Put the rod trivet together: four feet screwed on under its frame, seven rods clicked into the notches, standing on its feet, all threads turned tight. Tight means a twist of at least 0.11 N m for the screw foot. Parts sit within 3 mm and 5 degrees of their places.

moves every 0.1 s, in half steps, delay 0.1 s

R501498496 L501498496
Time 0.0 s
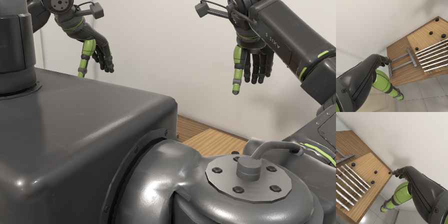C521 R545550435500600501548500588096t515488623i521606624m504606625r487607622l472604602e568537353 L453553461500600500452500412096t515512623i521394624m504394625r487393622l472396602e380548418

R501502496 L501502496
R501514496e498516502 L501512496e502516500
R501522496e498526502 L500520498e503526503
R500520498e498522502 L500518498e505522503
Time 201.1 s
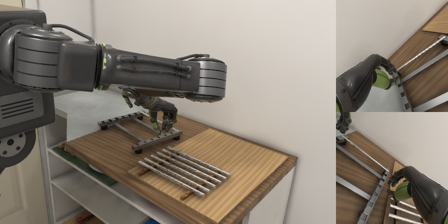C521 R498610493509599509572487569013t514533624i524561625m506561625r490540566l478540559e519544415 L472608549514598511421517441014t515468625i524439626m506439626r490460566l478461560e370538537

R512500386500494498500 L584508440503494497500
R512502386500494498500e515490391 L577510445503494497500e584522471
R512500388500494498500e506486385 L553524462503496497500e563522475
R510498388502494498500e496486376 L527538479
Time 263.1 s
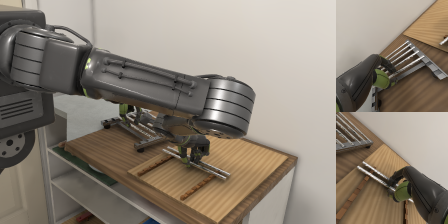C521 R521621464512598514564482574013t515532624i524561625m506560625r490540566l478539560e523544374 L472614518511599509423515437016t515467625i524439626m507435628r490460566l479461559e377558531

L501528504
Rm501503501 L496526499m500501499
L497516497
Rm501503502
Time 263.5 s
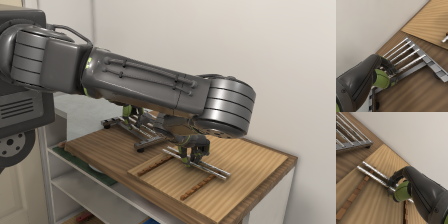C521 R521621464512598514564482575014t515532624i523561626m506561625r490540566l478539560e523544374 L473618519508599507423510437014t515467625i524439626m506439625r490460566l479461559e379557531

Li500501499
hold
Rm500503501
hold
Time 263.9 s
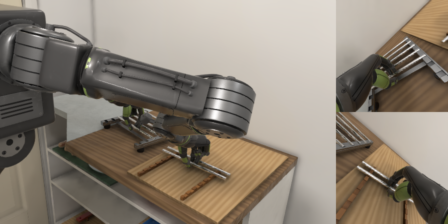C521 R521621464512598514564482574014t515532624i523562626m507561625r490540566l478539560e523544374 L473618519508599507423511437013t515467625i524439625m506439625r490460566l479461559e379557531

Rm500504501 L495506497m501500501
L493496496
L495486497
Rm500504502 L497478497i499502500
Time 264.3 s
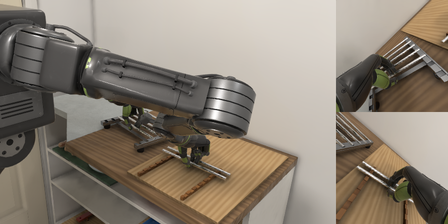C521 R521621464512598514564482574014t515532624i523562626m506561625r490540566l478539560e523544374 L473617519508599507423510437014t515467625i524438625m507438626r490460566l479461559e379557531

Ri500499500 L500476500
L505484505500502500500i500500501m499500500
L510498510
L507516508
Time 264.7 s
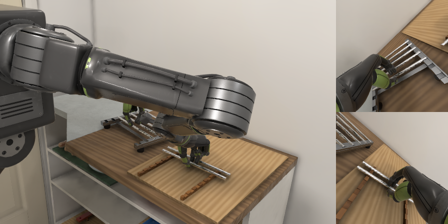C521 R521621464512598514564482574014t515532624i523561626m506561625r490540566l478539560e523544374 L473614519508600506422510438013t515467625i523440625m507439626r490460566l479461559e379555531

L502528500e507508495
Ri500501500 L498526500
L498512500
L496506499
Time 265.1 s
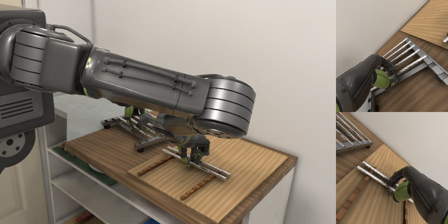C521 R521621464512598514564482574014t515532624i523561626m506561625r490540566l478539560e523544374 L475619520507600506422510438013t515467625i524440626m506439626r490460566l479461559e380557531

hold
hold
R500500500t500503501i500494500m500496501 Lt500498499i500503499m500501499
Rm500495500 Lt500491497i499505498m500504498r500500499l500500499
